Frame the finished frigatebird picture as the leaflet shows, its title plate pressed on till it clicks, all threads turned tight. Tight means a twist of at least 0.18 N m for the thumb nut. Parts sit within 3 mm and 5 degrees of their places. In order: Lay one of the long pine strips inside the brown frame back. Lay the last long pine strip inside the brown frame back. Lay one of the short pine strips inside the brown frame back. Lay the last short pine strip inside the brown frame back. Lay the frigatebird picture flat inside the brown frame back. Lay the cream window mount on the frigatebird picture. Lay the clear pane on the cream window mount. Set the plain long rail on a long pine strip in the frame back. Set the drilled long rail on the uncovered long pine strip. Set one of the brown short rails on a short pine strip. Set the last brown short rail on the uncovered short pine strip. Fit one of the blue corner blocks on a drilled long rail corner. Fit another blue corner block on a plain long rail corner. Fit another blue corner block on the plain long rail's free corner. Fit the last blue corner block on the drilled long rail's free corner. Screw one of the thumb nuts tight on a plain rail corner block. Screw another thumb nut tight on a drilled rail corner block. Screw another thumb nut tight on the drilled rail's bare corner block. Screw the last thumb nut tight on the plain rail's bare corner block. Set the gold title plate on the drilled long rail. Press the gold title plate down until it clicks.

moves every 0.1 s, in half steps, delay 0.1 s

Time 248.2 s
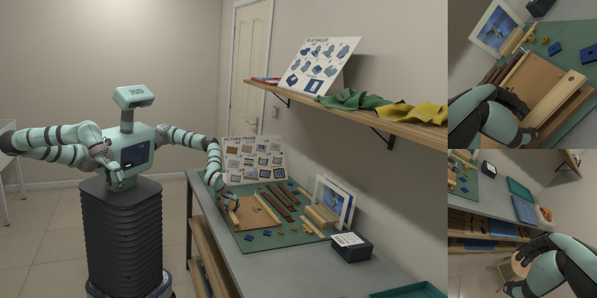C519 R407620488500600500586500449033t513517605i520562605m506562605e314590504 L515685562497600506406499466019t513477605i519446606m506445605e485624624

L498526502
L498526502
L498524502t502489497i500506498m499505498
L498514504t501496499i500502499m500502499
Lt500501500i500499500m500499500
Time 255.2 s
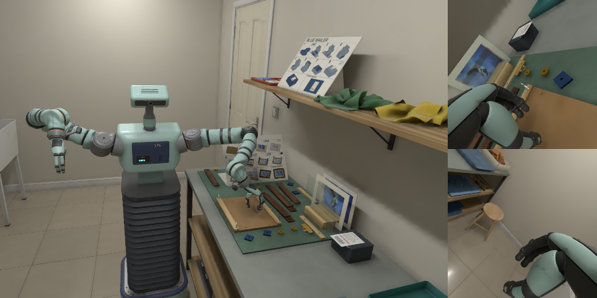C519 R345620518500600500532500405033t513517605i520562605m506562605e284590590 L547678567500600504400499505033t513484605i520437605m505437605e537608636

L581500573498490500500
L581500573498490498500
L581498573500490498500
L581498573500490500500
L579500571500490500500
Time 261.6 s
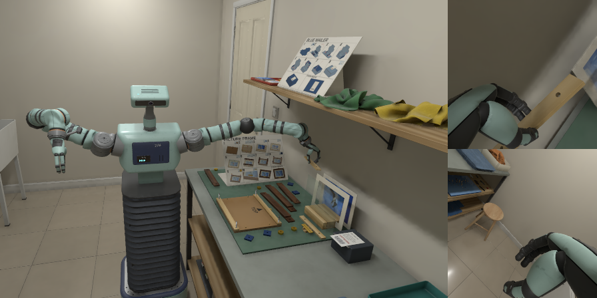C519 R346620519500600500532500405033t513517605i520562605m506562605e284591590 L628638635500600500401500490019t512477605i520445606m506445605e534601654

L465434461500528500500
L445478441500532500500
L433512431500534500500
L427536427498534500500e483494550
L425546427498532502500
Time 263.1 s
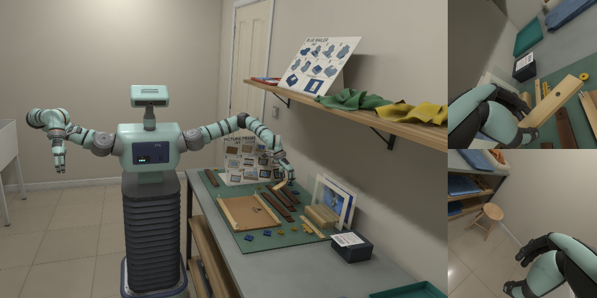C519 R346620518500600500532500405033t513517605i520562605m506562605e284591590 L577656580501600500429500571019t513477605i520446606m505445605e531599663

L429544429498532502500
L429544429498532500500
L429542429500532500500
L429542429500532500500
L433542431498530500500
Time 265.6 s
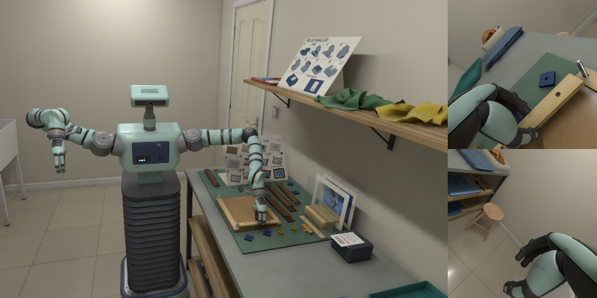C519 R345620518500600500532500405033t513517605i520562605m506562605e284590590 L547690549498600499467500594019t513477605i521446605m506445605e538612637

hold
L500500502
L500500502
L500500498
L500498496
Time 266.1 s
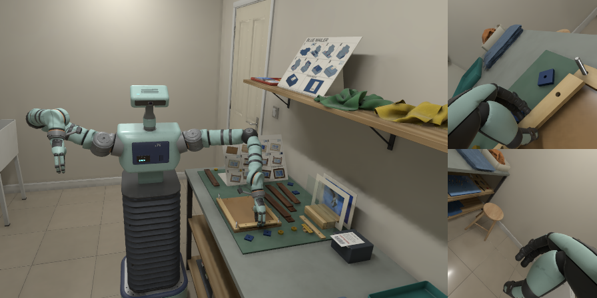C519 R345620518500600500532500405033t513517605i520562605m506562605e284590590 L547691549499600500467500594019t513477605i521446605m506445605e538612636

L498498500
L496498506
L498498510
L500498510
L500498504
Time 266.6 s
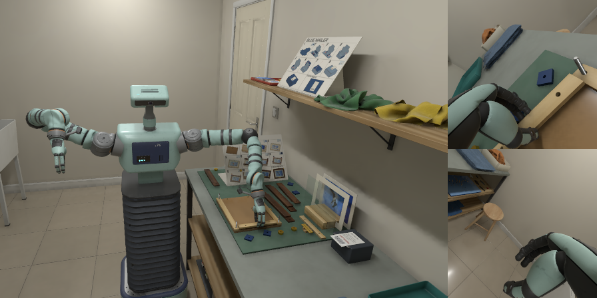C519 R345620518500600500532500405033t513517605i520562605m506562605e284590590 L547691549499600499467500594019t513477605i521446605m506445605e538612637

L500498500
L500498498
L500500496
L500500500
L498500504
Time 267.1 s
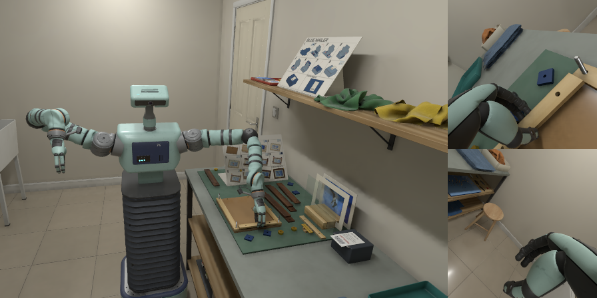C519 R345620518500600500532500405033t513517605i520562605m506562605e284590590 L547692548499600500467500594019t513477605i521446605m506445605e538613636

Lt503485496i498508498
hold
hold
hold
L500498500500500498500
L500500500502500498500t502489497i499506498m499505498
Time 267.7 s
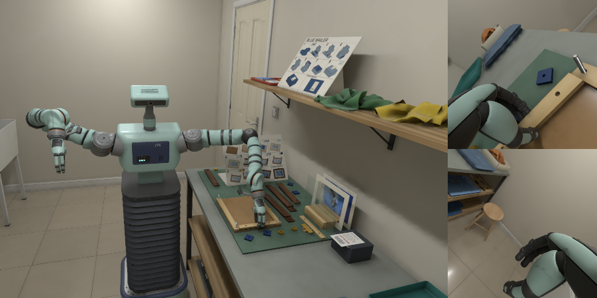C519 R345620518500600500532500405033t513517605i520562605m506562605e284590590 L547692549499600500467500594019t513477605i520446605m506445605e538613636

Lt501496499i500502499m500502499
Lt500501500i500499500m500499500
Lt500501500i500498500m500498500
Lt500501500i500498500m500498500
Lt500502500i500497500m500497500
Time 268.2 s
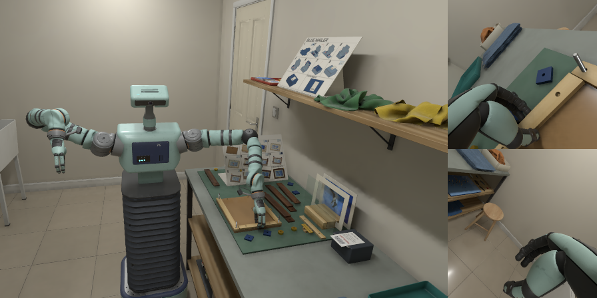C519 R345620518500600500532500405033t513517605i520562605m506562605e284590590 L547692548500600501467499594023t513479605i520444605m506443605e538613635

Lt500505500i500495500m500495500
hold
Lt500503500i500497500
hold
hold
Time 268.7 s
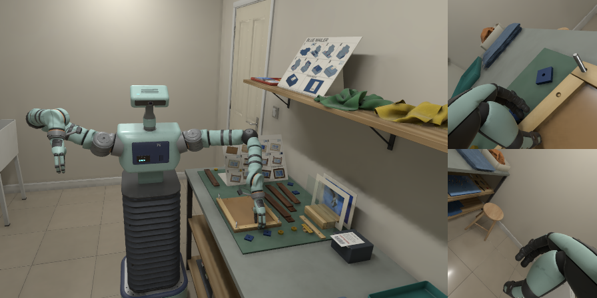C519 R345620518500600500532500405033t513517605i520562605m506562605e284590590 L547692548500600501467499594031t513483604i520439605m506438605e538613635

Lt500499499
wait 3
L498478502
L498456502
L500438502
L498432502
L498440502
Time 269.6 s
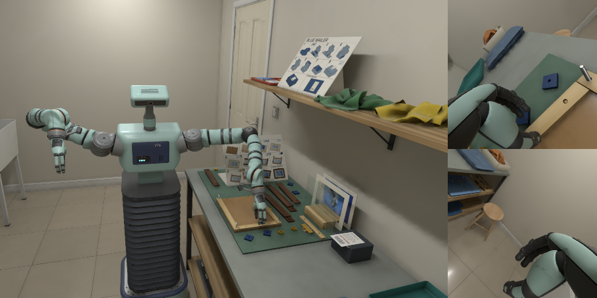C519 R346620518500600500532500405033t513517605i520562605m506562605e284590590 L547683549500600500467500594031t513483604i520439605m506438605e537608639

L500456502
L500476502500502500500
L500490500
hold
hold
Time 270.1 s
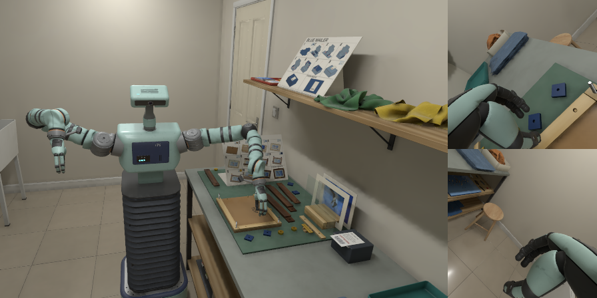C519 R345620518500600500532500405033t513517605i520562605m506562605e284590590 L547675548500600500468500595031t513483604i520439605m506438605e537607640

hold
B504497506
B512492517
B522487530
B531483541
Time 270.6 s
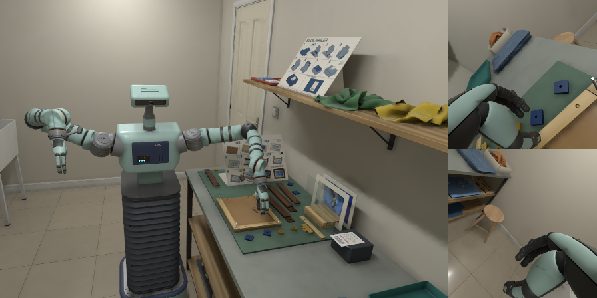C519 R350619512500600499537499407033t513517605i520562605m506562605e285591578 L550675551500600500463500593031t513483604i520439605m506438605e535607641

B538479551
B544475559
B549472566
B553471572
B556470575
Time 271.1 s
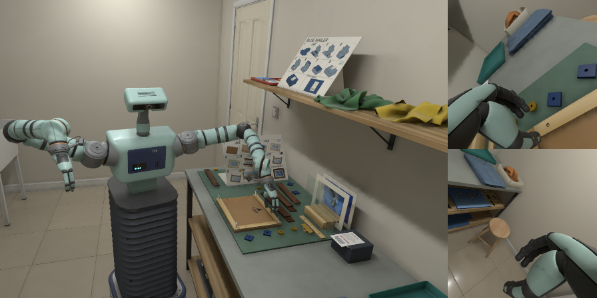C519 R377620474500600500557500418033t513517605i520562605m506562605e299591525 L563675559500600500443500582031t513483604i520439605m506438605e528607644

B557470577
B557470576
B554471572
B550473567
B545475560
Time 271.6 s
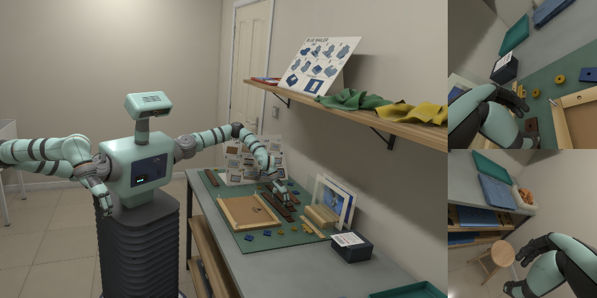C519 R421621440500600500578500437033t513517605i520562605m506562605e331590468 L576675573500600501422499563031t513483604i520439605m506438605e518607646

B538478552
B530482542
B522487531
L496496506 B514492519
hold
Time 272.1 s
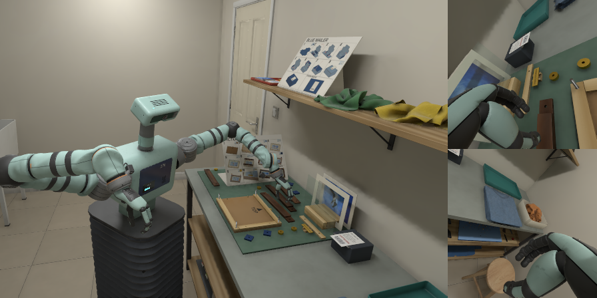C519 R447620427500600500586500449033t513517605i520562605m506562605e353590443 L580675582500600501414499551031t513483604i520439605m506438605e512607646

hold
hold
hold
hold
hold
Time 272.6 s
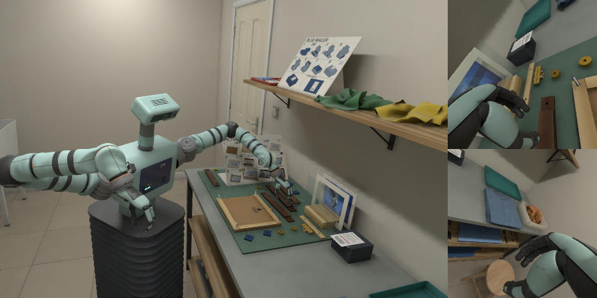C519 R446620428500600500586500449033t513517605i520562605m506562605e353590442 L580675582500600500414500551031t513483604i520439605m506438605e513607645

hold
hold
hold
hold
L510500492500490500500t500501500i500499500m500499500
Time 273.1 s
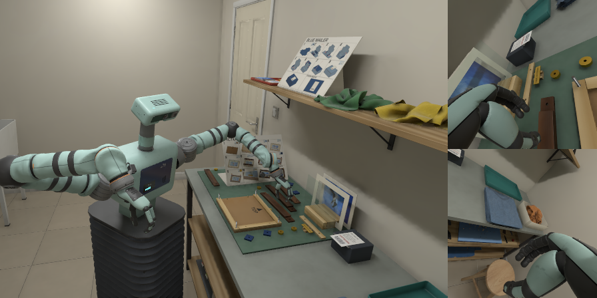C519 R447620428500600500586500449033t513517605i520562605m506562605e353590443 L580675582500600500414500551031t513483604i520439605m506438605e513607645

L524502482500480500500
L534502476500472500500
L540502473500466498500
L542504471500464498500
L542504471500464498500
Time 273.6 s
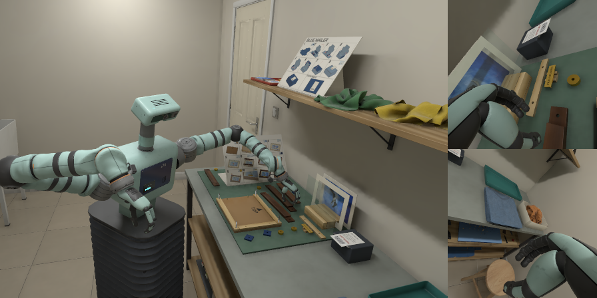C519 R447620428500600500586500449033t513517605i520562605m506562605e353590443 L590677576499600500404499527033t513483604i520438605m506437605e520611636

L542504471500464498500
L542504471500464500500
L542504471500462500500
L542504471500462498500
L542504473500464498500
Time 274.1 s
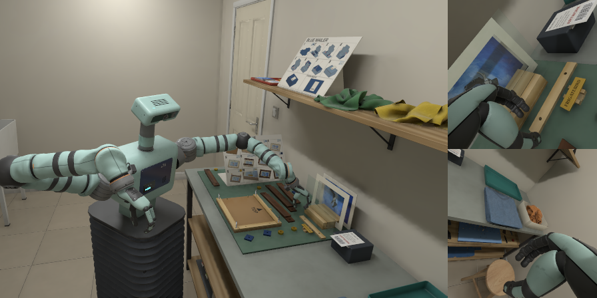C519 R447620428500600500586500449033t513517605i520562605m506562605e353590443 L602679568499600500400499492033t513483604i520438605m506437605e529616619

L540504473500466498500
L532502476500472498500
L522502484502478498500
L510500494
L502498500
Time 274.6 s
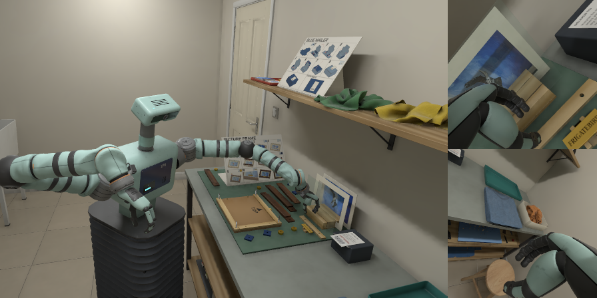C519 R447620428500600500586500449033t513517605i520562605m506562605e353590443 L610680562500600500405500469033t513483604i520438605m506437605e532620603

hold
hold
hold
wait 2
L500496502
hold
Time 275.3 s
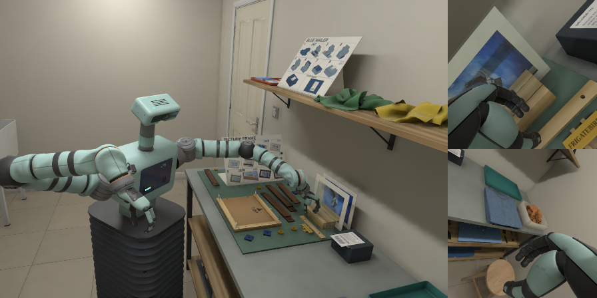C519 R447620428500600500586500449033t513517605i520562605m506562605e353590443 L610680562500600500405500470033t513483604i520438605m506437605e532620603

hold
hold
L496518504
L496536508498498500500e502516492
L498536506
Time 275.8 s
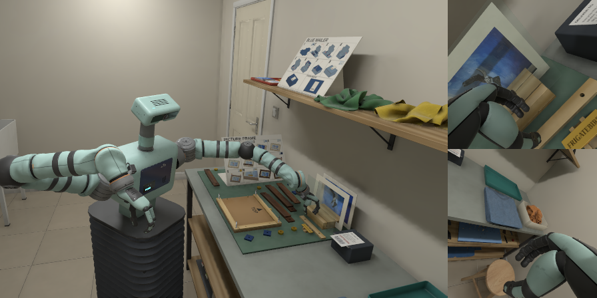C519 R447620428500600500586500449033t513517605i520562605m506562605e353590443 L610685563500600500405500469033t513483604i520438605m506437605e532622603

L498526502
L496522502
L498520502
L498520502
L498522502
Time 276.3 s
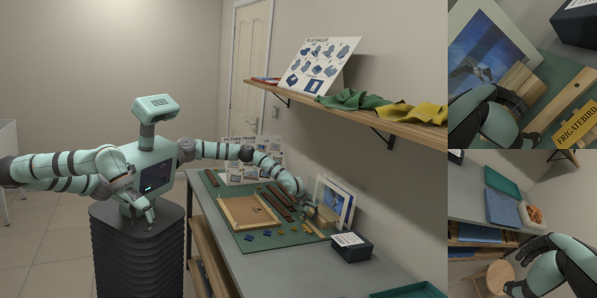C519 R446620428500600500586500449033t513517605i520562605m506562605e353590443 L610691563500600499405500469032t513483604i520438605m506439605e532625601

L500526502
L500524504
L500514504m500497501
hold
Lm500497501
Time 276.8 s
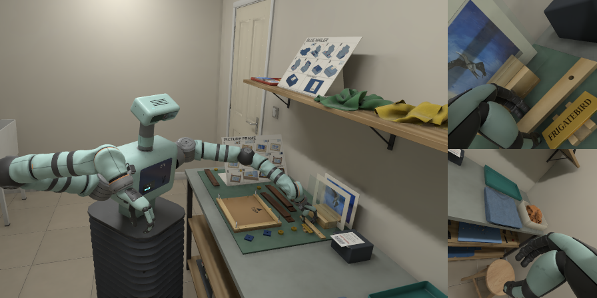C519 R446620428500600500586500449033t513517605i520562605m506562605e353590443 L610696563500600500405500469033t513484604i520438605m505439605e532628600

Lt500500501
Lm500496501
Li500498501
Lt500498500i500501500m500500501
Lt500494500i500505500m500504500
Li500506500m500505500
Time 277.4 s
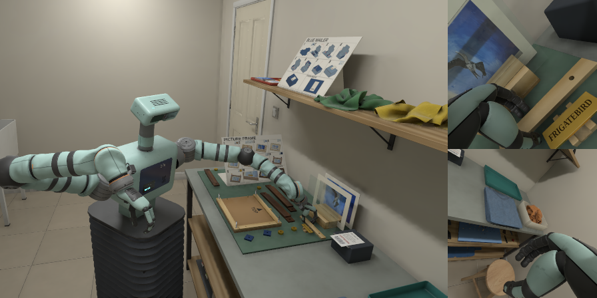C519 R446620428500600500586500449033t513517605i520562605m506562605e353590443 L610696563500600499405500469033t513484605i520438605m505438605e532628600

Li500505500m500505500
Lt500494500i500505500m500505500
Lt500493500i500506500m500505500
Li500506500m500505500
Lt500492499i500504500m500505500
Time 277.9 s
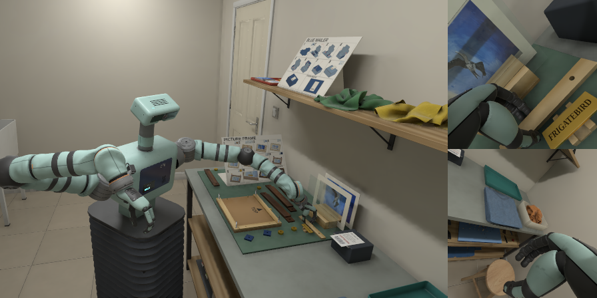C519 R446620428500600500586500449033t513517605i520562605m506562605e353590443 L610695563500600499405499469022t513481606i520446606m505445605e532628600

Lt500496499i500500499m500506500
Lt500490498i499504499m500502499
Lt501485496i499506498m500503498
Lt501479494i499508498m499505497
Lt501480495
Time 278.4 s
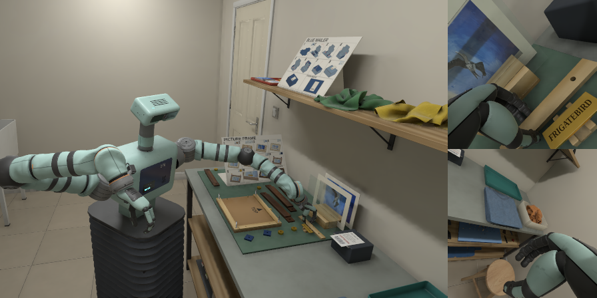C519 R446620428500600500586500449033t513517605i520562605m506562605e353590443 L610695563500600499405499469020t513480605i520448606m506447605e532628600

hold
Lt502482495i498508497
hold
hold
L500474504
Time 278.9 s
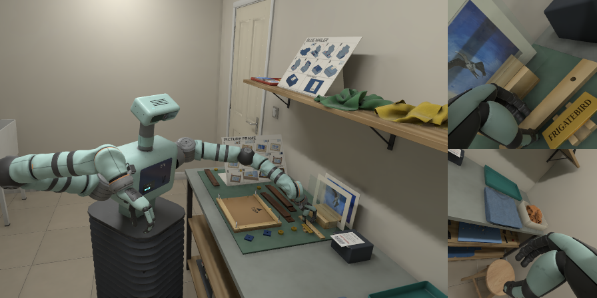C519 R446620428500600500586500449033t513517605i520562605m506562605e353590443 L610696563500600499405499469019t512479605i520448605m505447605e532628600

L498442504
L488412504500504500500
L472402508500506500500e495440542
L442424515500514500500e487440566
L412456523500522500500
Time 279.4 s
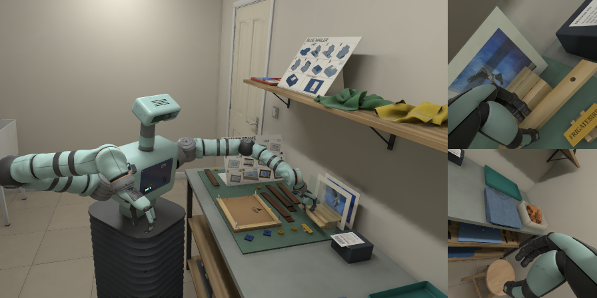C519 R447620428500600500586500449033t513517605i520562605m506562605e353590443 L604677565500600500403500474019t513479605i520447605m505447605e530615612

L396476526500524500500
L394488528500526502500
L394492528500526504500
L392492526500526504500
L390492526500526502500
